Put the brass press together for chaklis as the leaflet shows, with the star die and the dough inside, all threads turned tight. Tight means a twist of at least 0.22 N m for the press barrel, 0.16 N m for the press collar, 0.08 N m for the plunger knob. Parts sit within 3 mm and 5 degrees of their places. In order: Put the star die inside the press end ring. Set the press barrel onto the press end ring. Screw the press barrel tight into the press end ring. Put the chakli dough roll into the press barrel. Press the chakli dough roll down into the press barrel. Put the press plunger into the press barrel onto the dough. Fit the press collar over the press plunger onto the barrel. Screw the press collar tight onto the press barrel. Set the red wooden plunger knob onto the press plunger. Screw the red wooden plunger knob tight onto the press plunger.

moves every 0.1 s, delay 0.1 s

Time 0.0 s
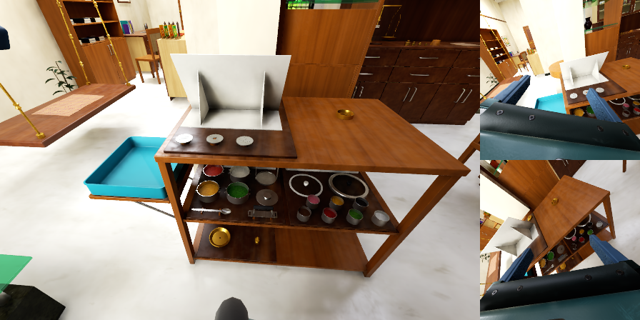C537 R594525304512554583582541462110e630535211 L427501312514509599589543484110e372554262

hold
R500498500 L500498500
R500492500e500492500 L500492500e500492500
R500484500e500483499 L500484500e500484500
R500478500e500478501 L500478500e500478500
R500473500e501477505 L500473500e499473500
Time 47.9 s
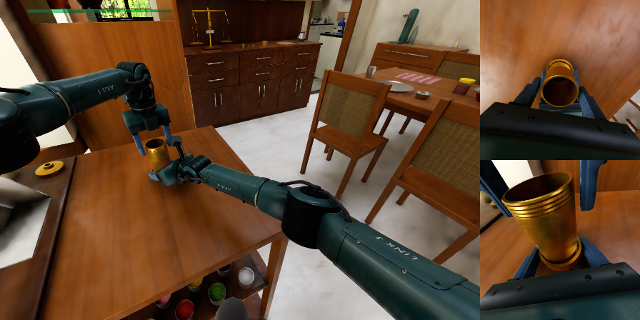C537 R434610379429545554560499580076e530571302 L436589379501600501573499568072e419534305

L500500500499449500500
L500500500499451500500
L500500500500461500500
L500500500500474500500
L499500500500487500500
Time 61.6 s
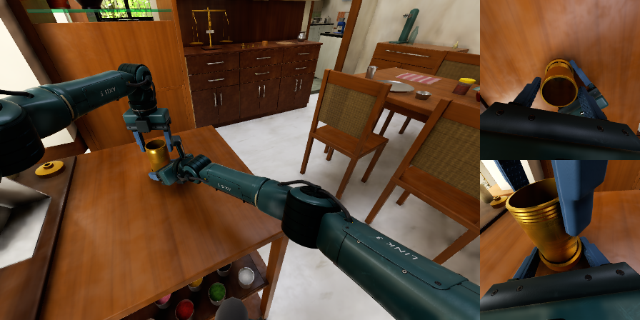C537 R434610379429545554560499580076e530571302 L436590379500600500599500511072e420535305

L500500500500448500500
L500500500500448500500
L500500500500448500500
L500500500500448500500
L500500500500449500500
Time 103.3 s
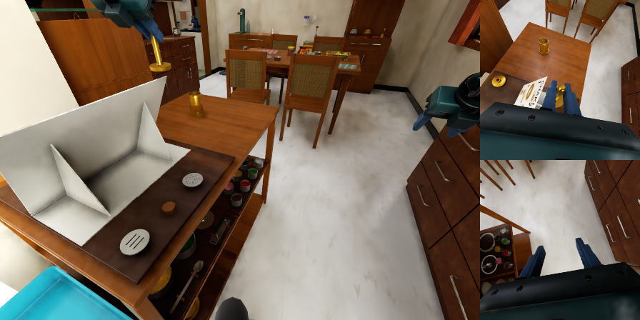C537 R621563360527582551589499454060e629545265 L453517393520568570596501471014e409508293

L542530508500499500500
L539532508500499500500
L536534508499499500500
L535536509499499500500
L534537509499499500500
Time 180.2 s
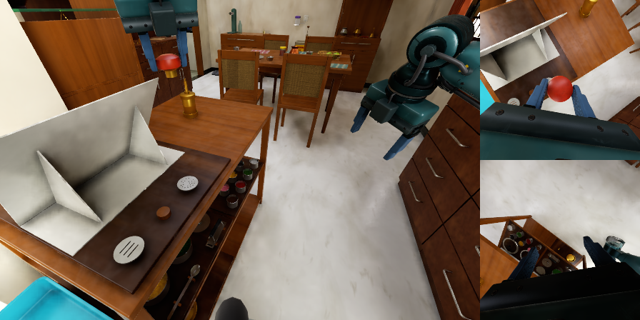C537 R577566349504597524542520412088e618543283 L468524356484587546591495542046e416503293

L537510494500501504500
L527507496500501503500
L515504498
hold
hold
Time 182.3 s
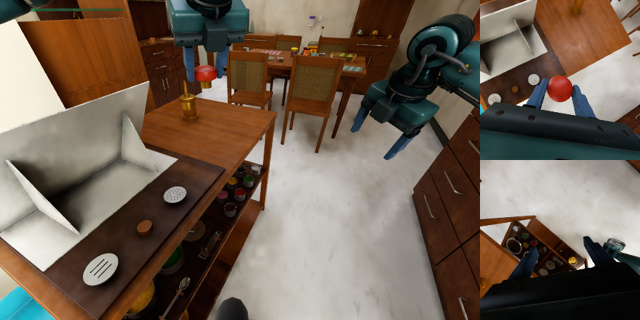C537 R578565349504597524542520412088e618543283 L483528353480586546592499540046e429502296

B525474517
B527472517
B528470517
B529469519
B530468520
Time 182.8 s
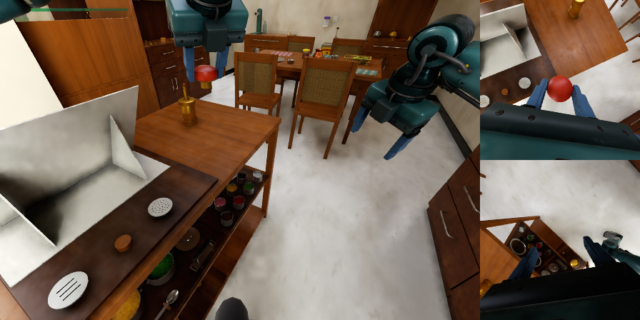C537 R578565349504597524542520412088e618543283 L483528353480586546592499540046e429502296

B531467520
B532466521
B533465522
B534464522
B535463522
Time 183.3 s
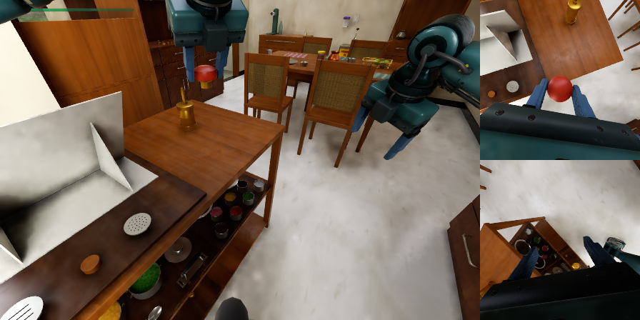C537 R577565349504597524542520412088e618543283 L483528353480586546592499540046e429502296

B536463523
B536462524
B537461524
B537461524
B538461524
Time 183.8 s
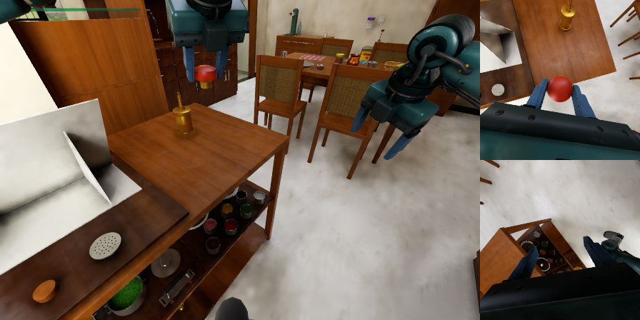C537 R577565349504597524542520412088e618543283 L483528353480586546592499540046e429502296

B538460524
B538460525
B537460525
B537461524
B538460524
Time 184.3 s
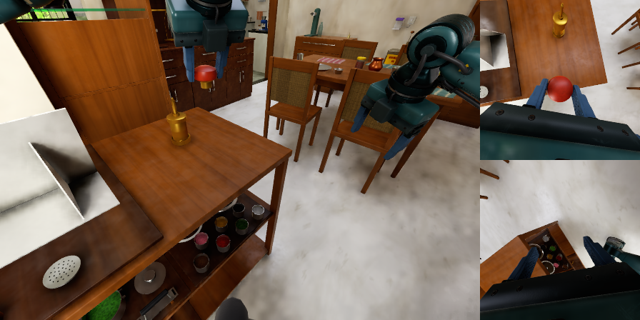C537 R577565349504597524542520412088e618543283 L483528353480586546592499540046e429502296

B538461524
B537461524
B536462523
B536462523
B536463523
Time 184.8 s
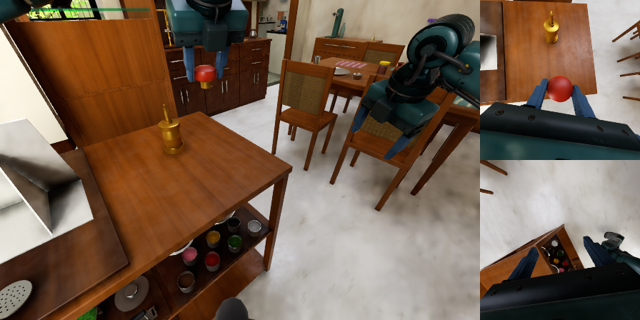C537 R578565349504597524542520412088e618543283 L483528353480586546592499540046e429502296

B535463523
B534464522
B532465521
B531467521
B531468520
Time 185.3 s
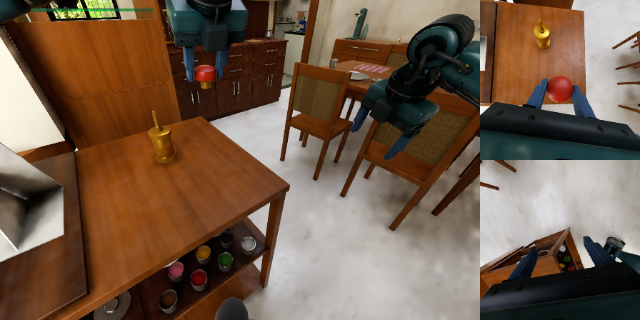C537 R577565349504597524542520412088e618543283 L483528353480586546592499540046e429502296

B530469519
B528470518
B527471518
B526472517
B524474516
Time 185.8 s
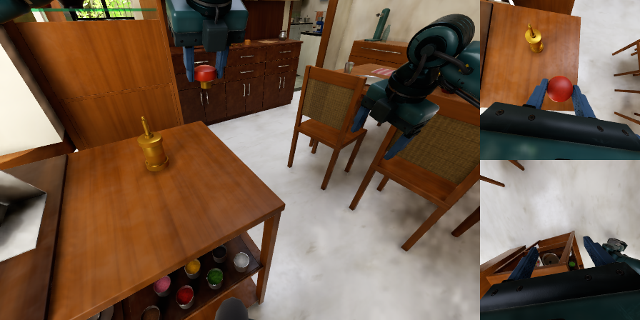C537 R577565349504597524542520412088e618543283 L483528353480586546592499540046e429502296

B523476515
B521478514
B519479513
B518480512
B516482510
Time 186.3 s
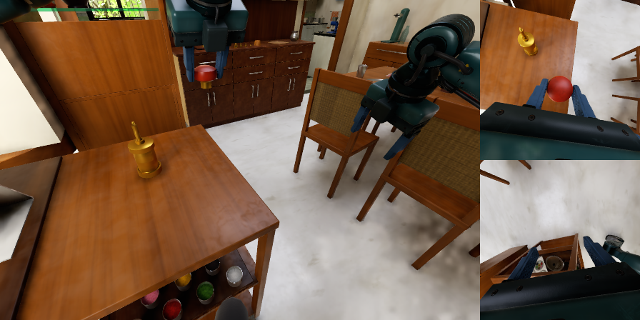C537 R577565349504597524542520412088e618543283 L483528353480586546592499540046e429502296

B515485509
B513487508
B511488507
B509490506
B507492505
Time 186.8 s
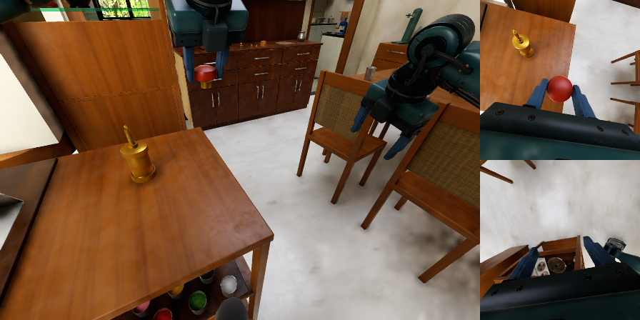C537 R577565349504597524542520412088e618543283 L483528353480586546592499540046e429502296

B505494504
B503496502
hold
hold
hold
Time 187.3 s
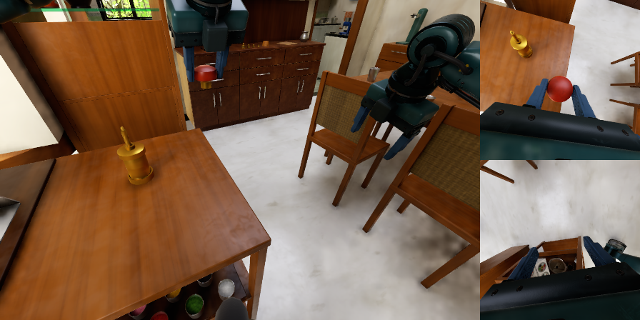C537 R577565349504597524542520412088e618543283 L483528353480586546592499540046e429502296

R485501502501493502500 L487506502
R468503504502486504497 L473513505
R455504505504481506500 L461519507
R448504506506478507494 L456521507499501500500
R446504506507476507500 L454522507
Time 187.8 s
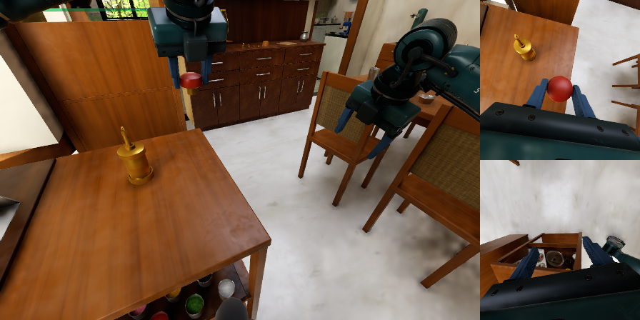C537 R566566350495596527556525421085e616545286 L473533355480586546592499540046e420505296

R445504506508476506495 L453523508
R445503506510476506500 L452523508
R445503506511477506494 L453522507
R446503506512478506500 L453522507
R446504506513478505495 L454523507500501501500
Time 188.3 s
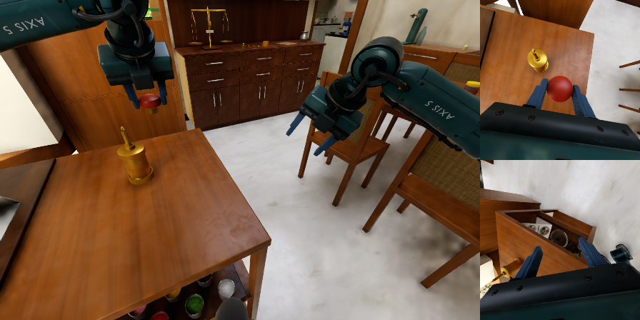C537 R536568354470589534580543458070e607550294 L448545359481587546592500539046e400515290

R445503506514479505500 L457521507
R445503505515479505495 L462518507
R446502505516480504500 L470514505e486508489
R447502505517481504495 L478510503e491504492
R447502505519482504500 L489504501500500500500
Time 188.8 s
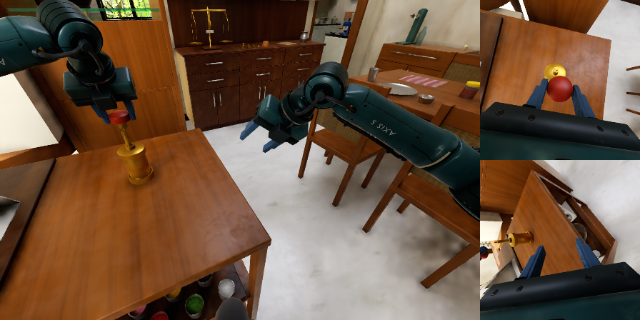C537 R506570357448576539584554505060e595556301 L426556363481587546592500538046e388523283

R446503505520483504496e476510509 L496502500
R446502505520484504500 L500500500
R447502505520485503495
R447502505522486503500
R447502505523487503495
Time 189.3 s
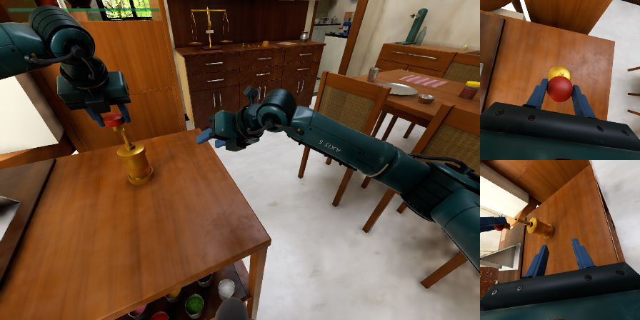C537 R476571359430557543571549550046e581562307 L423557364481587546592500538046e386524282

R447502505523488503500
R447502505523489503500
R448502506524490503500
R450502507524491503500
R455502508523493502500e463501499
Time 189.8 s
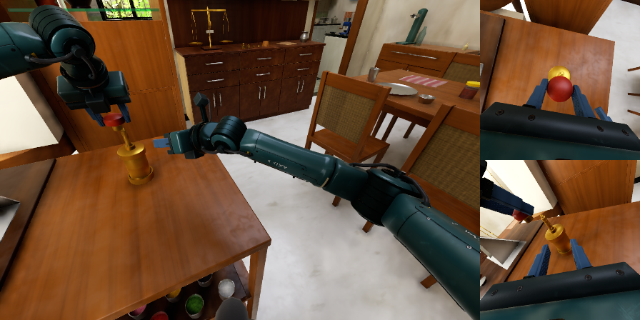C537 R447572362417533545554523581041e561567309 L423557364481587546592500538046e386524282

R462503509519495502500e466496499
R473503510512498501500e472494499
R481503510506500501500
R491502507
R498501503500500500500
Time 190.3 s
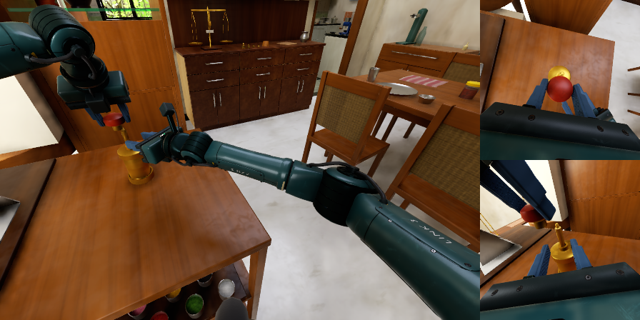C537 R428573366413517545546500589041e544565308 L423557364481587546592500538046e387524282

hold
hold
L496502511
L493504521
L493506521
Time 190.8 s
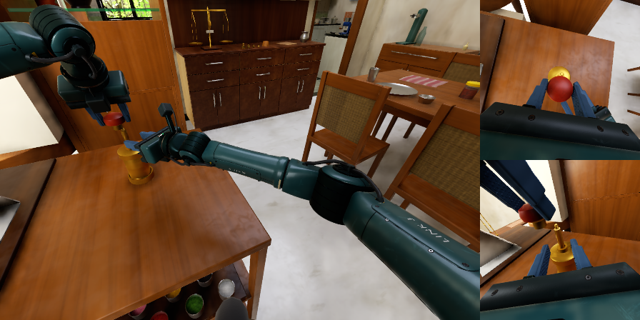C537 R428573367413517545546500589041e543564309 L422557366481587546592500538046e387524283

L495507515
L497507508
L499508502
L500506500
hold
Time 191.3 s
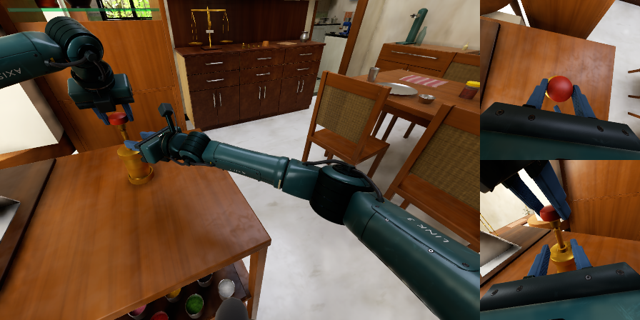C537 R428574367413517545546500589041e543564308 L420561372481587546592500538046e389526286

hold
hold
L500499500500500500518
hold
hold
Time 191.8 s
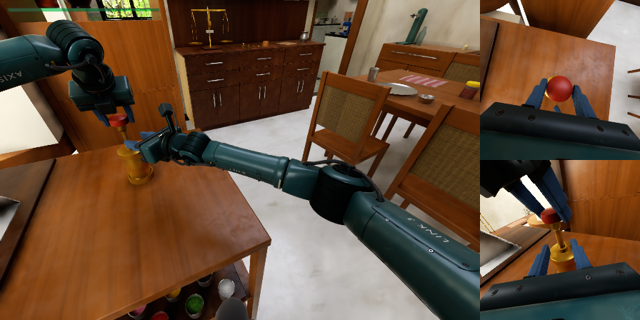C537 R428574367413517545546500589041e543564308 L420561372481587546592500538053e389526285

hold
L500501500499500500500
L500501500493500497500
L500501499486500494500
L501501499481500492500
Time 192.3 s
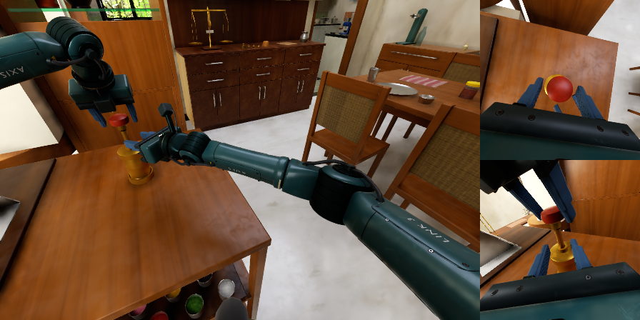C537 R428573367413517545546500589041e543564308 L420562372484590540592500538064e390526287

L502502498478499491500
L502501498479492489500
L501501498482484489500
L501500498488473493500
L500500499494465497500
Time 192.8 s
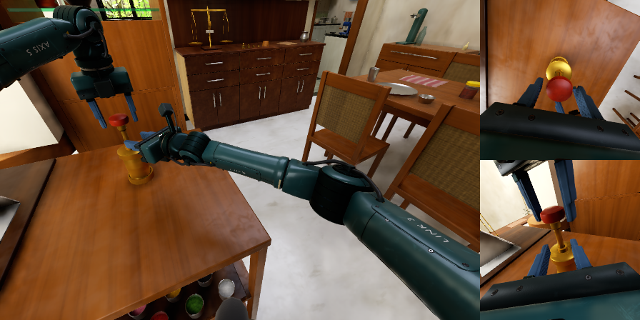C537 R428574367413517546546500589041e543564308 L421562371499600504584499554064e405525297

L500500500498467499500
L499500500499474500500
L499500500500486500500
L500500500500495500500
hold
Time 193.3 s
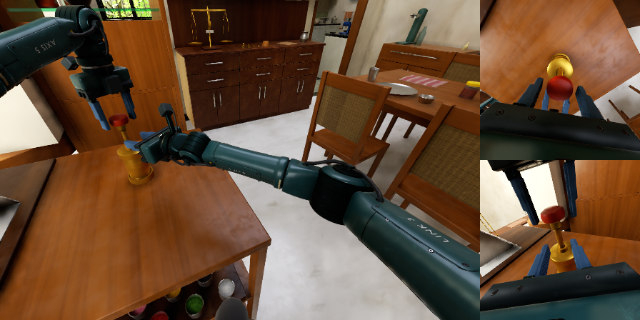C537 R428574367413517545546500589041e543564308 L421562371501600500552500585064e409525299

hold
R487504505500500500487 L500501500500501501495
R475507510499500499483 L500501500501500501493
R475506510 L499501500
R482502510
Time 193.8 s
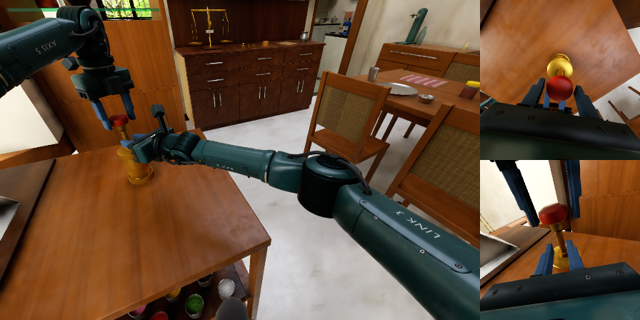C537 R421576369413518545546500589024e536559308 L421563371500600500552500585057e409525299

R491499508501500500500 L500500500
hold
R500500501
R500500500500501500477 L500500500500500500460
L500500500500500500460
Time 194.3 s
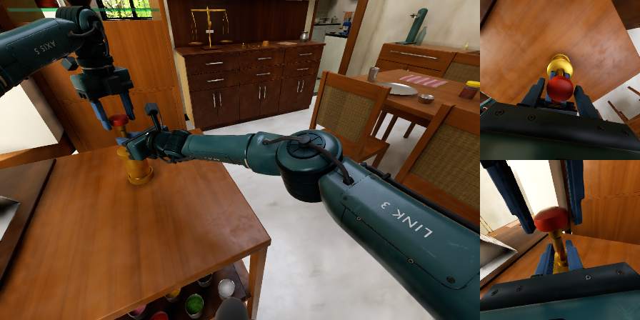C537 R417575372413518545546500589023e526547306 L421563371500600500552500585057e408525299

L500500500500500500460
L500500500500501500490
L500500500500501500490
L500500500500500500490
hold
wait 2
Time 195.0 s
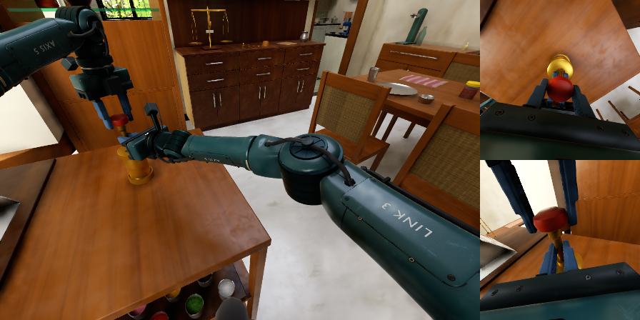C537 R418576372413518546547500588014e526549306 L421563371500600500552500585046e408525299

hold
L500501500500522500500
L500501500500544500500
L501501500500552500500
L501501501500553500500
L501501501500553500500
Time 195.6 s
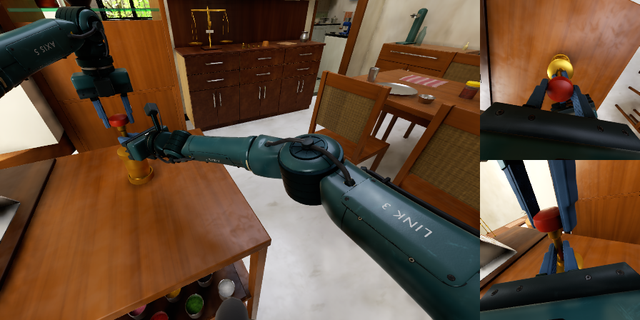C537 R418576372413518546547500588014e526549306 L421563371499600500592500539046e408525299

L501501500500553500500
L500500500500553500500
L501500500500554500500
L501500500499554500500
L501500500499553500500
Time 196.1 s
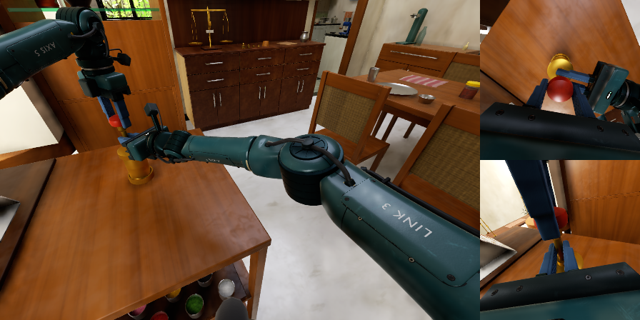C537 R418576372413518546547500588014e526549306 L421563371499600501582501443046e408526299

L501500500500553499500
L501500500500554499500
L501500500499553499500
L501500500499553500500
L501501500499553500500
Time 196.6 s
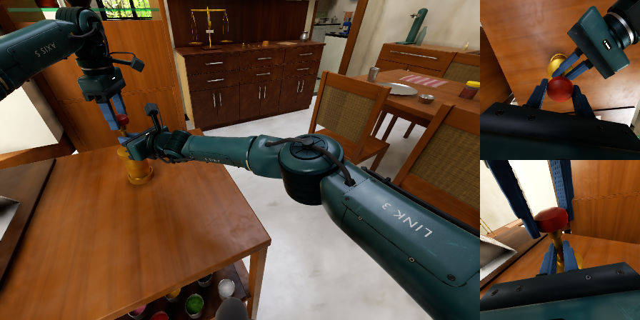C537 R418576372413518546547500588014e526549306 L421563371499600501497501400046e408526299

L501501500499553500500
L501500500499553500500
L501500500499554500500
L501500499499554500500
L501501499499551500500
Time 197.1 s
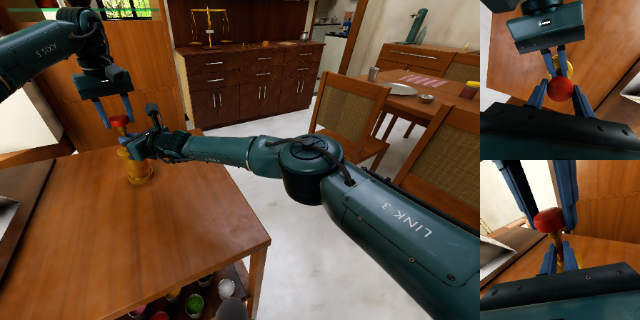C537 R418576372413518546547500588014e526549306 L421563371499600501414500449046e408527299

L501501499499539500500
L500500500500527500511
L500500500500514500500
hold
hold
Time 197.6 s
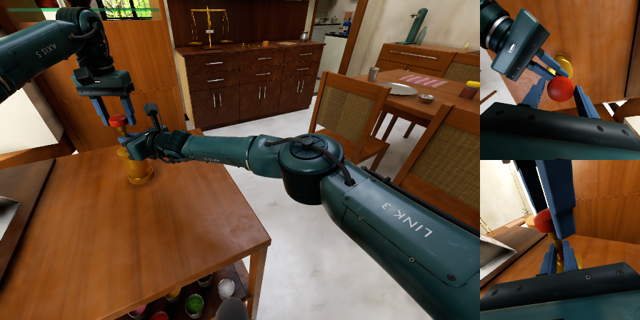C537 R418576372413518546547500588014e526549306 L421563371500600501400500500057e408527299

L500500499500495500500
L500500500500477500500
L500500500500457500500e501496500
L500500500500447500500
L499499500500446500500
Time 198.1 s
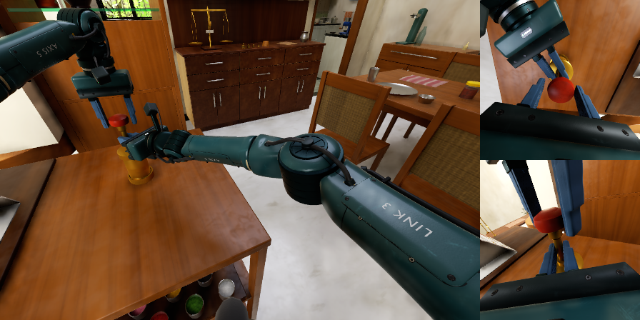C537 R418576372413518546547500588014e526549306 L421563371499600500409500458057e408526299

L499499500500446500500
L500500500501445500500
L500500500501445500500
L500500500500445500500
L500499500500445500500
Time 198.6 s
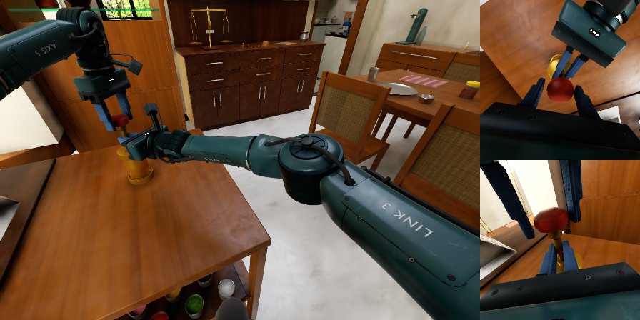C537 R418576372413518546547499588014e526549306 L421563371500600501490501401057e408526299

L500500500500446500500
L499500499500446500500
L500500500500446500500
L500500500500445501500
L500500500500445501500
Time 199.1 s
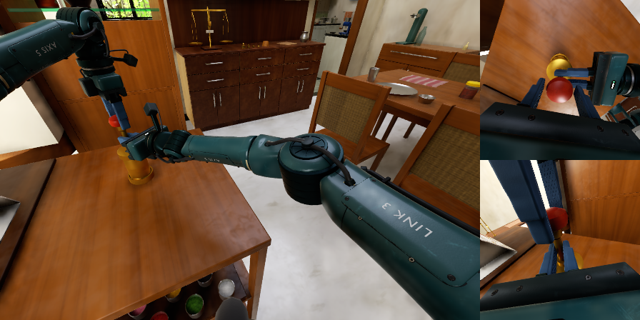C537 R418576372413518546547499588014e526549306 L421563371500600500580500440057e408526299

L499500500501446500500
L499500500501446500500
L500500500500445500500
L501500500500445500500
L500500500500446500500
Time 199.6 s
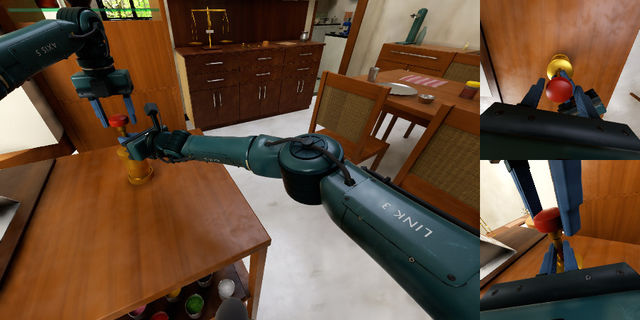C537 R418576372413518546547500588014e526549306 L421563371500600500593500537057e408526299

L499500499500446500500e500495500
L500500500500446501500
L500500500500445501500
L500500500501446500500
L499500500501445500500
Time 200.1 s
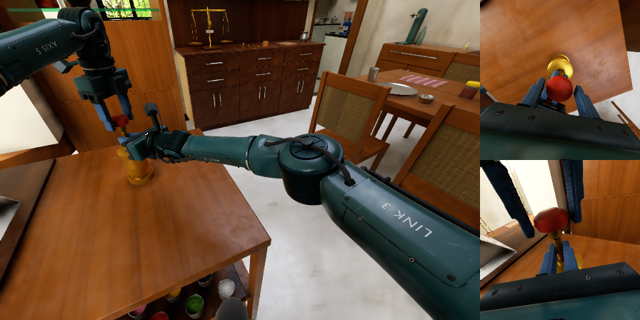C537 R418576372413518546547500588014e526549306 L421563371499600500516500599057e409524299

L499500500500445500500
L501500500500448500500
L500500500500460500500
L499500500500473500500
L500500499500486500500
